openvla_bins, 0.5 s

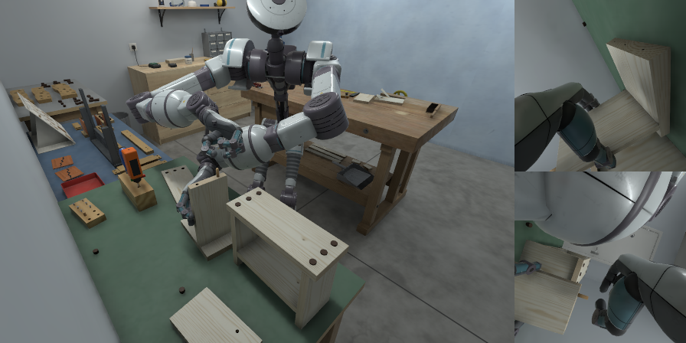R -108 -43 733, -17 71 -69, 98 3 -22, 6, tips 24 39 134, 26 77 136, 8 54 93. L -140 116 798, 58 47 -67, 81 -32 49, 106, tips 21 1 154, 29 -126 155, 5 -125 155. Base. Camera 646, 0 -85 -53

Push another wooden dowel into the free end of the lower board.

130 122 120 193 146 116 14 128 128 128 128 128 128 128 128 128 128 128 128 128 128 128 196 128 128 128 128 128 128 128 128 128 128 128 128
